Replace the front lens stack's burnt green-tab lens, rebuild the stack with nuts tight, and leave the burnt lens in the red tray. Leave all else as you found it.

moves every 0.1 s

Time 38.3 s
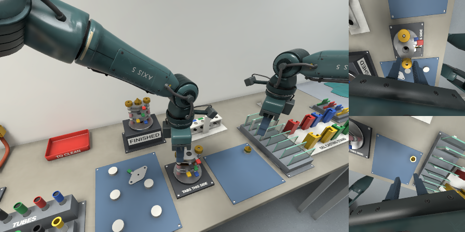C537 R574586353500600500557500582035e612515289 L507597333500600500505500400031e453499302 E500537

hold
L500500500500524500500
L500500500500548500500
L499500500500559500500
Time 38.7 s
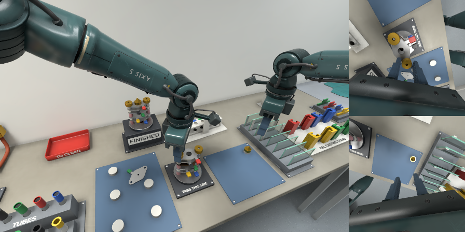C537 R574586353500600500557500582035e612515289 L507597333500600500462500408031e451502303 E500537

L500500500501559500500
L500500500501559500500
L500500500500559500500
L500500500500559500500
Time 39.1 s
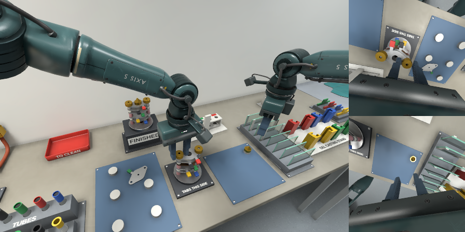C537 R574586353500600500557500582035e612515289 L507596333500600500405500469031e445508306 E500537

L500500501500559500500
L500500500501559500500
L499500500501560500500e493509503
L500500500500560500500
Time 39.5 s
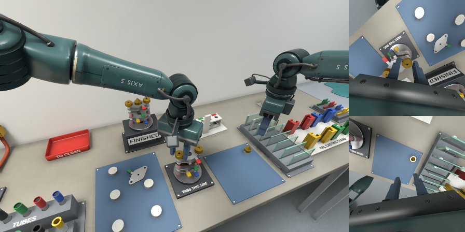C537 R574586353500600500557500582035e612515289 L507596333500600500414500552031e442513308 E500537

L500500500500560501500
L500501500500559500500
L500500500500559500500
L500500500500559500500e496508502
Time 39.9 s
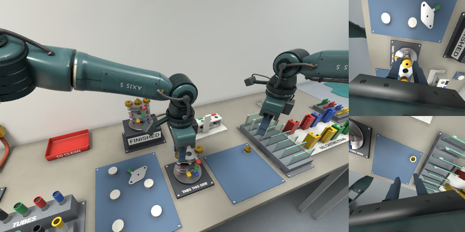C537 R574586353500600500557500582035e612515289 L507596333500600500483500599031e440518310 E500537

L500500500501559500500
L500500500500560500500
L500500500500559500500
L500500500500559500500
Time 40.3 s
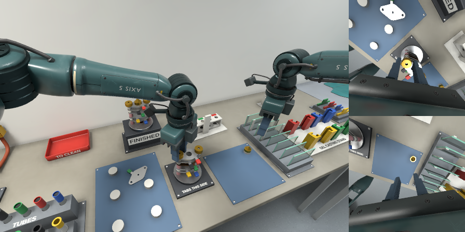C537 R574586353500600500557500582035e612515289 L507597333500600500564500577031e438522311 E500537

L500500500500560500500e498505501
L500500500501560500500
L500500500501559500500
L500501500500559501500
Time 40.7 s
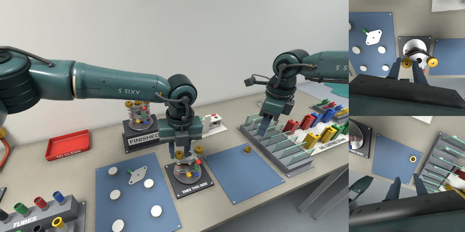C537 R574586353500600500557500582035e612515289 L507597333500600500600500502031e437525311 E500537

L500500501500556501490
L500500500500536500500
L499500500500514500500
hold
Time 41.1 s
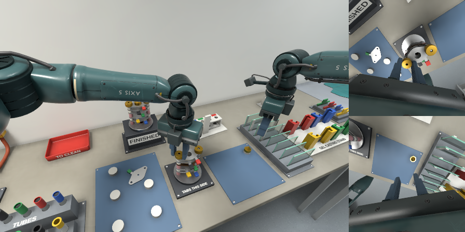C537 R574586353500600500557500582035e612515289 L507597334500600500592500460025e436527311 E500537

L500500500500496500500
L500500500500476500500
L500500500500454500500e503493499
L500500500500443500500
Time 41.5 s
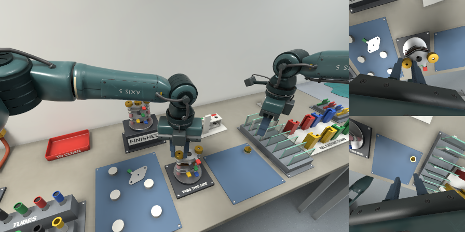C537 R574586353500600500557500582035e612515289 L507597334500600500600500503025e437525311 E500537

L500500500500441500500
L500500500500440500500e502490498
L500500500500440499500
L501500500500441499500
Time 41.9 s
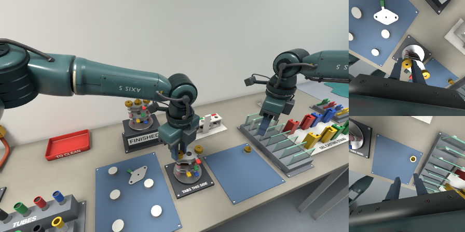C537 R574586353500600500557500582035e612515289 L507597334500600500563500578025e438522311 E500537

L501500500500441499500
L501500500500440500500
L501500500500441500500e505490498
L501500500500441499500
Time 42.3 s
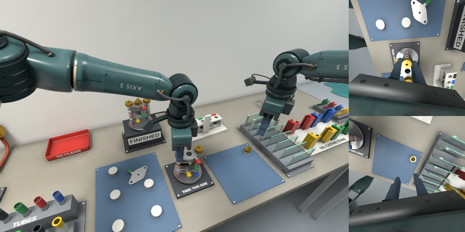C537 R574586353500600500557500582035e612515289 L507597333500600500482500598025e439519310 E500537

L501500500500441499500
L501500500500440499500
L501501500500440500500e507487496
L501501501500440500500
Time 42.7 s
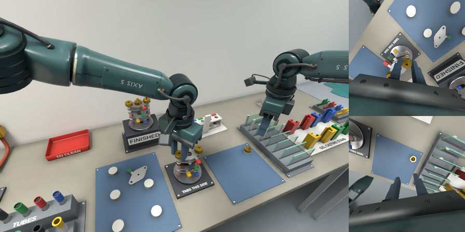C537 R574586353500600500557500582035e613515289 L507596333500600500414500550025e441514309 E500537

L501501501500441500500
L501501501500441500500
L501501501500441500500
L500501501500441499500e509485494
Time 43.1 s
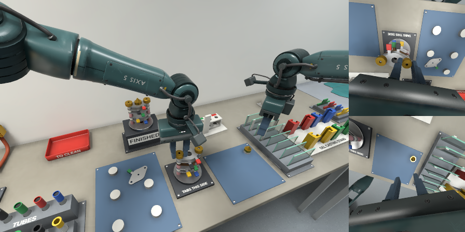C537 R574586353500600500557500582035e613515289 L507596333500600500405500468025e444510307 E500537

L500501501500440499500
L500501500500440500500
L500501500500441500500
L500501500500441500500
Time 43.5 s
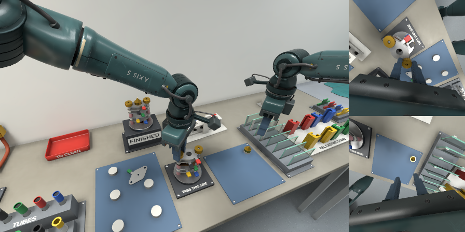C537 R574586353500600500557500582035e612515289 L507596334500600500463500407025e449503304 E500537

L500501500499445500500
L500500500500464500500
L500500500500486500500
L500499499
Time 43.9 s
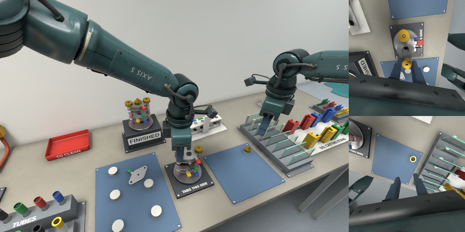C537 R574586353500600500557500582035e612515289 L507596333500600500505500400025e452500302 E500537

L500498500
hold
hold
hold
hold
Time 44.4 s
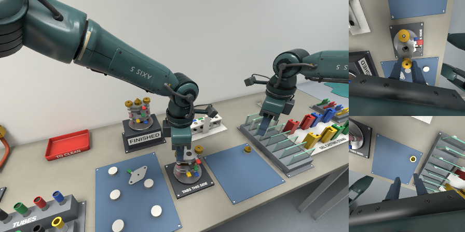C537 R574586353500600500557500582035e612515289 L507596333500600500504500400025e452500302 E500537

Le490509506
Le480520512
Le476528514
Le478530513
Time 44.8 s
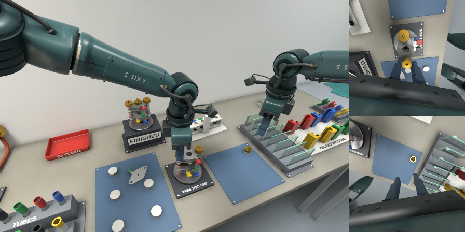C537 R574586353500600500557500582035e612515289 L507596333500600500504500400025e446506306 E500537

Le480533512
Le482535511
Le483537509
Le486537507
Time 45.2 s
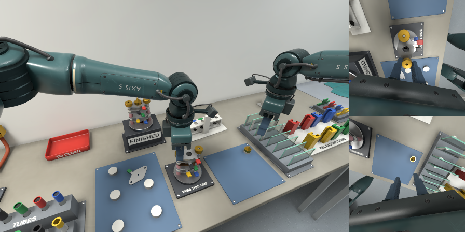C537 R574586353500600500557500582035e612515289 L507596333500600500504500400025e438521310 E500537

L500500500e489539505
Le494540504
Le497540503
L500500500e499541500
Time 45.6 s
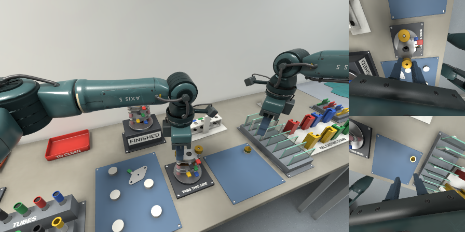C537 R574586353500600500557500582035e612515289 L507596333500600500504500400025e435538312 E500537

R495501499500499500500 L499499500e501534499
R483500496500496500500 L500496500
R469500493500493500500 L500492500
R457499490500490500500 L500487500
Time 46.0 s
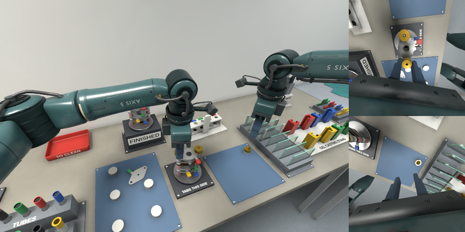C537 R565586351500600500551500586035e610514291 L507594334500600500504500400025e435546312 E500537

R450500488500489500500 L495486497
R448500487500488500500 L485486490
R449499488500488500500 L475489485
R455499489500490500500 L470495480e474528491
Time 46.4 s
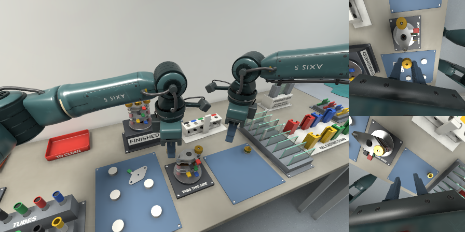C537 R544586345501600500536500593035e601512297 L500588329500600501504501400025e429543311 E500537

R459500491500491501500 L468501479e479556486
R458501491499490501500 L462507478e478558481
R455501490500489500500 L458510476e471543477
R463505491500492500500 L460520476e463522476
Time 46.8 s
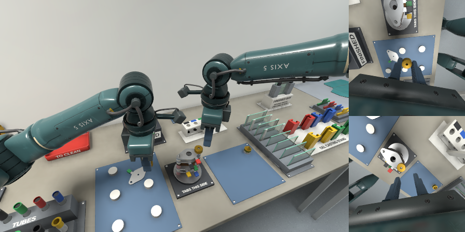C537 R526586341501600500522500598035e590511303 L484591319501600500504500400025e418564303 E500537

R478510494 L468533480e459503478
R492510498 L479545486e468501481
L490550493e482511484
R500501501 L496548497
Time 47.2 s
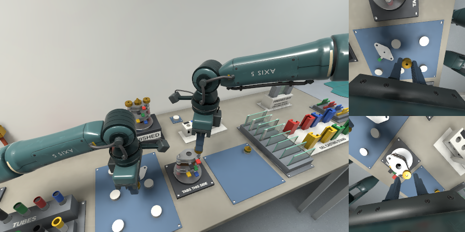C537 R522589340500600500521500598035e585513305 L476610314500600500504500400025e405567295 E500537

L499542500500499500500
R500500500 L500531500
L500520500e501513493
L500512500
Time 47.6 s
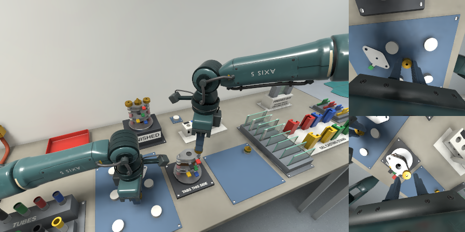C537 R522590340500600500521500598035e585513305 L476622314500600500505500400025e405573291 E500537

L500508500500500500511
L500505500
hold
L500500500
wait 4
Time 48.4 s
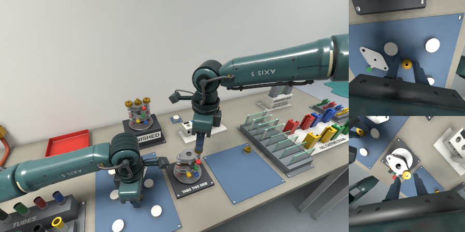C537 R522590340500600500521500598035e585513305 L476624314500600500505500400036e405575291 E500537

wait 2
L500496500
L500493500
L500489500
L500485500500502500490
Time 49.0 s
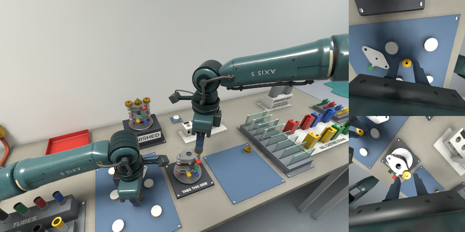C537 R522590340500600500521500598035e585513305 L476621314500600500505500400036e405574291 E500537

L500479500500510500500
L500472500500520500500
L500461500500532500500
L499452499500540500500e497460515
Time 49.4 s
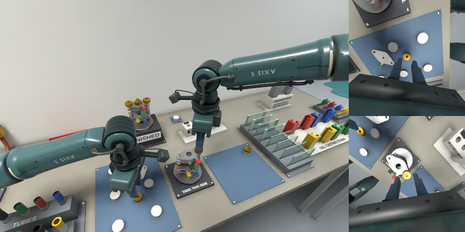C537 R522590340500600500521500598035e585513305 L476609314500600500478500403026e405568294 E500537

L494449497500544500500e490447512
L486452494500545501500e483447503
L474465489500544500500e474460488
L465481485500540500500
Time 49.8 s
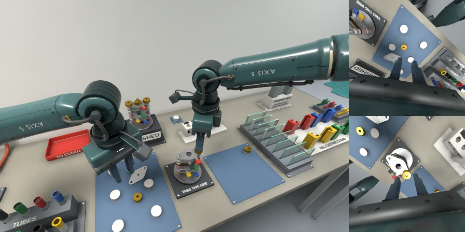C537 R522590340500600500521500598035e585513305 L470590312500600500423500436026e398547295 E500537

L468493487500531500500
L478497491500521500500
L490500496500510501500
L497500499500503501500
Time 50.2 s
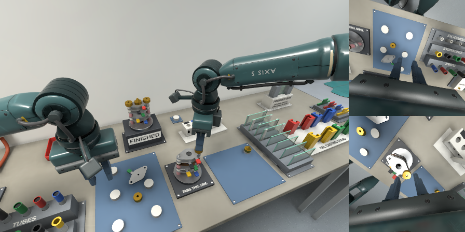C537 R522589340500600500521500598035e585513305 L460587307500600500407500464026e389545287 E500537

hold
L500500500
R500501500
R500508500500501500500
R501515500
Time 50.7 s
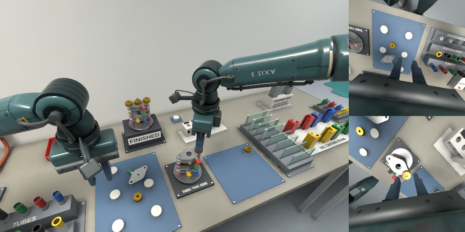C537 R522591340500600500521500598035e585513305 L460588307500600500407500464026e389546287 E500537

R500516499500501500500
R500512499
R500506500
hold
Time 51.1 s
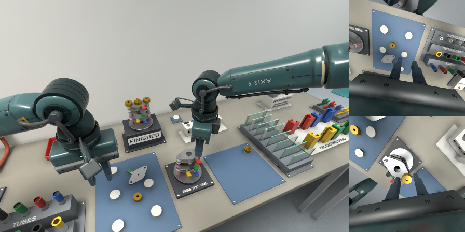C537 R522596340500600500522500598035e585515306 L460588307500600500407500464026e389546287 E500537

hold
R500500500500500500481
hold
hold
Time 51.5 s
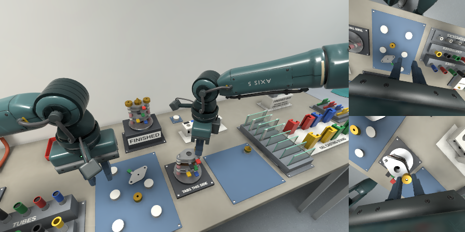C537 R522596340500600500522500598026e585515306 L460588307500600500407500464026e389546287 E500537

hold
hold
hold
R500500500500477500500
R500500500500454500500e502504501
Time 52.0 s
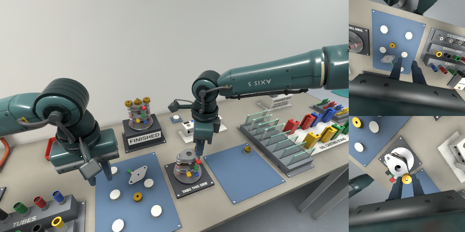C537 R523596340500600500501500600025e585516306 L460588307500600500407500464026e389546287 E500537

R500500500500443501500
R500500500500442501500
R500500500500442501500
R500500500501442501500
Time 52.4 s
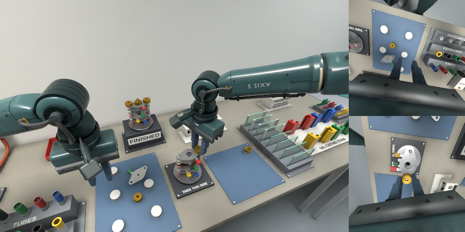C537 R522596340501600500427501568025e586520307 L460588307500600500407500464026e389546287 E500537

R500500500501442501500
R500500500500443501500 L500500500
R501500499500443501500e503505500
R501499499500442501500
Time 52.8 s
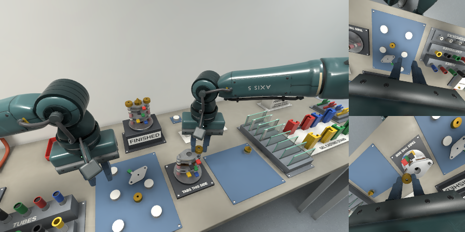C537 R522596340501600500400501492025e588523307 L460588307500600500407500464026e389546287 E500537

R501499499500442501500
R501499499500442501500
R501499500500442501500
R501499500500443501500e504503499
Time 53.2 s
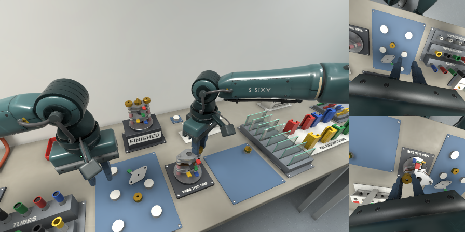C537 R522596340500600500440500420025e589525308 L460588307500600500407500464026e389546287 E500537

R502499500500443501500
R502499500500443500500
R502499500500442500500
R502499500500442500500
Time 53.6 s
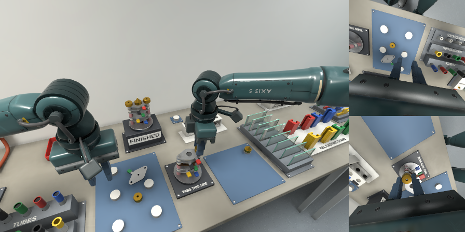C537 R522596340500600500519500402025e589527308 L460588307500600500407500464026e389546287 E500537

R502499501500443500500e501502500
R502499501501443500500
R502499501501443500500
R502499501501443500500
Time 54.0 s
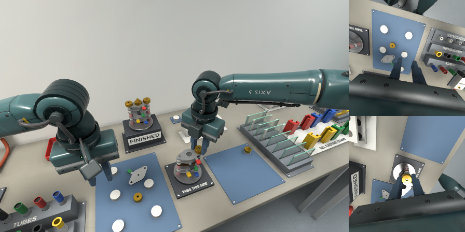C537 R522596340500600500585500447025e590529308 L460588307500600500407500464026e389546287 E500537

R502499501501442501500
R501499501500442501500
R501499501500443501500e502500499
R501499502501443501500
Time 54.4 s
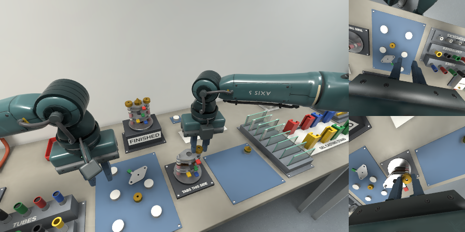C537 R522596340500600499596500527025e590531308 L460588307500600500407500464026e389546287 E500537

R501499502501443501500
R501499501501446501510
R501499501500465501506
R500500500500486500500
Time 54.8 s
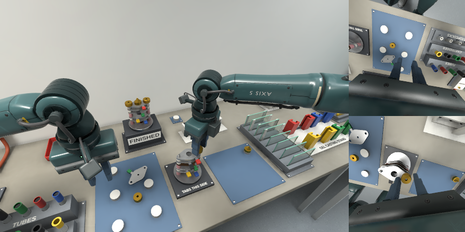C537 R523595340500600499562501578031e590532308 L460588307500600500407500464026e389546287 E500537

hold
hold
hold
R500500500500525500500
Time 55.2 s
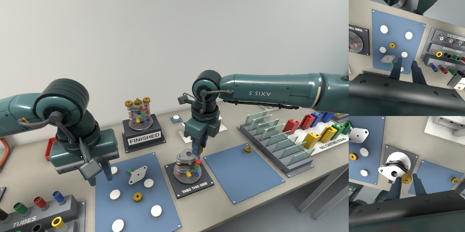C537 R522596340500600500564500577031e590532308 L460588307500600500407500464026e389546287 E500537

R500500500500550500500e501495499
R500500500500561500500
R500499500500561500500
R500500500499561500500
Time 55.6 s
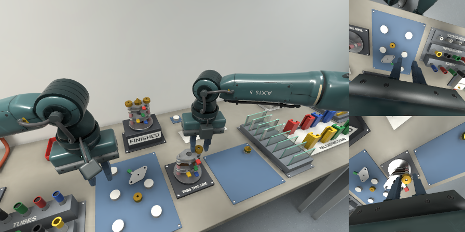C537 R522595340500600500600500501031e590530308 L460588307500600500407500464026e389546287 E500537

R500500500499561500500e499496500
R500500500500561500500
R500500500500562499500
R500500500499562499500e497493500
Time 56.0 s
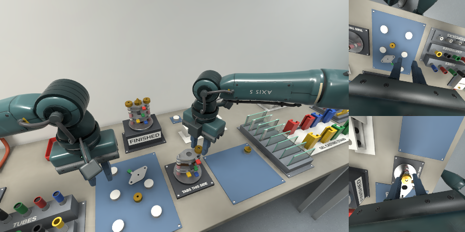C537 R523596340500600500564500423031e590529308 L460588307500600500407500464026e389546287 E500537

R500500500499561500500
R500500500500561500500
R500500500500561499500
R499500500500562499500
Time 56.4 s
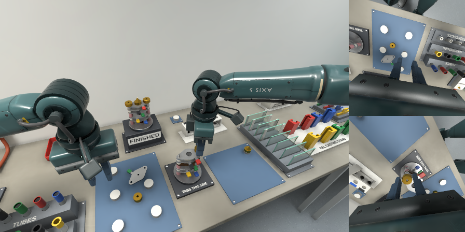C537 R522595340500600500481500402031e589527308 L460588307500600500407500464026e389546287 E500537

R499500500500561500500e499493499
R500500500500562500500
R501499500500561499500
R500500500499561499500
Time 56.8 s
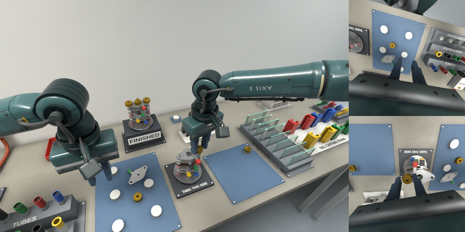C537 R523595340500600500412500453031e589524307 L460588307500600500407500464026e389546287 E500537

R500500500500561500500
R500500500500562500500e497491499
R500500500500562499500
R500500500499561499500
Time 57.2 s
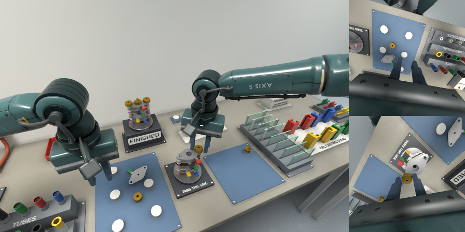C537 R522595340500600500408500539031e587521307 L460588307500600500407500464026e389546287 E500537

R500500500499561500500
R500500500500562500500
R500500500500562499500e495489499
R500500500499561499500
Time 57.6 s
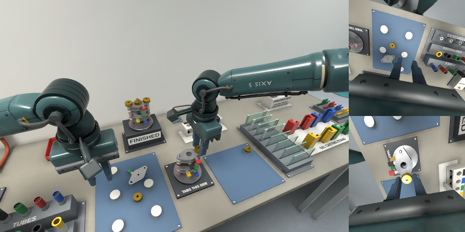C537 R522596340500600500473500596031e586518307 L460588307500600500407500464026e389546287 E500537

R500500500500557500490
R500500500500537500500
hold
hold
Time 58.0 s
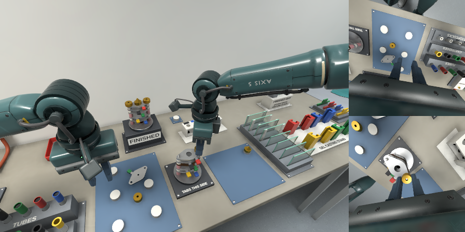C537 R523596340500600500516500599025e585516306 L460588307500600500407500464026e389546287 E500537

R500500500500496500500
R500500500500475500500
R500500500500453500500
R500500500500442501500
